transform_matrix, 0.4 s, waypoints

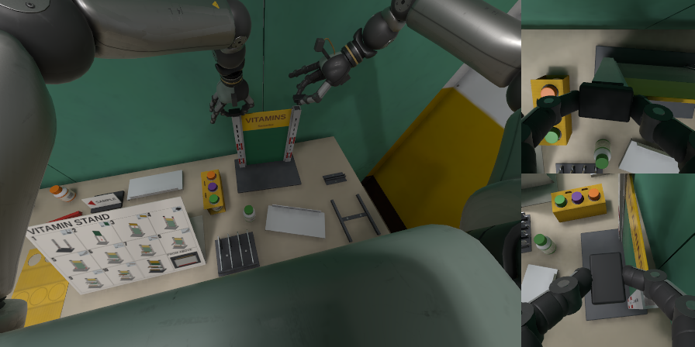R 605 -260 403, 8 69 -72, 99 -12 -1, 18, tips 0 -20 143, 23 89 140, 0 16 146, -23 81 144. L 663 -56 333, 24 0 -97, -7 -100 -2, 32, tips 0 24 143, 23 -78 145, 0 -26 147, -23 -78 145. Base. Camera 126 -20 784, 52 -12 -84, -23 -97 0
right matrix: 0.093 0.992 0.082 0.605 0.711 -0.124 0.692 -0.260 0.697 -0.006 -0.717 0.403; gripper: 0.018; thumb: 0.000 -0.020 0.143; index: 0.023 0.089 0.140; middle: 0.000 0.016 0.146; ring: -0.023 0.081 0.144
left matrix: 0.967 -0.075 0.245 0.663 -0.078 -0.997 0.004 -0.056 0.244 -0.023 -0.970 0.333; gripper: 0.032; thumb: 0.000 0.024 0.143; index: 0.023 -0.078 0.145; middle: 0.000 -0.026 0.147; ring: -0.023 -0.078 0.145
base: 0.000 0.000 0.000

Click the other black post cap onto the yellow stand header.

right matrix: 0.087 0.993 0.085 0.604 0.717 -0.122 0.686 -0.259 0.692 0.001 -0.722 0.404; gripper: 0.003; thumb: 0.000 0.014 0.125; index: 0.023 0.090 0.140; middle: 0.000 -0.034 0.105
left matrix: 0.967 -0.076 0.242 0.663 -0.083 -0.996 0.018 -0.056 0.240 -0.037 -0.970 0.339; gripper: 0.018; thumb: 0.000 -0.002 0.133; index: 0.023 -0.072 0.148; middle: 0.000 0.018 0.125; ring: -0.023 -0.074 0.146
base: 0.000 -0.001 0.000
